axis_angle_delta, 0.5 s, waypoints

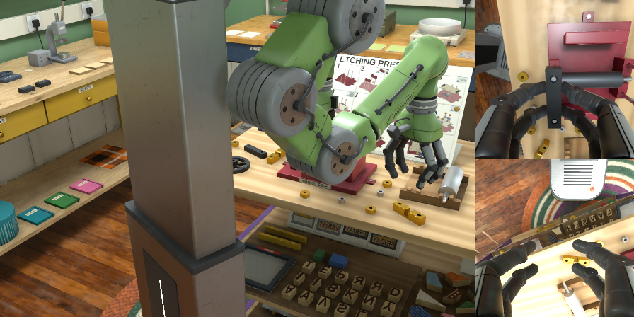R 346 -188 184, 0 0 -100, -3 100 0, 48, tips 18 -32 146, 18 32 147, -18 32 146, -18 -32 147. L 401 155 133, -1 0 -100, 94 34 -1, 13, tips 19 13 146, 18 -16 146, -18 -15 146, -18 14 145. Base. Camera -522 -784 715, 51 74 -43, 81 -59 -4

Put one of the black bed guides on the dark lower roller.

right position: 0.0 0.0 0.0; rotation: -0.54 0.84 -0.05 0.1; gripper: 4.8; thumb: 0.0 -0.1 0.0; index: 0.0 0.0 0.0; middle: 0.0 0.0 0.0; ring: 0.0 0.0 0.0
left position: 0.0 0.0 -1.2; rotation: -0.15 -0.96 -0.22 0.1; gripper: 0.0; thumb: 0.0 -3.2 -2.1; index: 0.0 4.6 -3.4; middle: 0.0 4.4 -3.2; ring: 0.0 -4.2 -2.9
base: 0.0 0.1 0.0
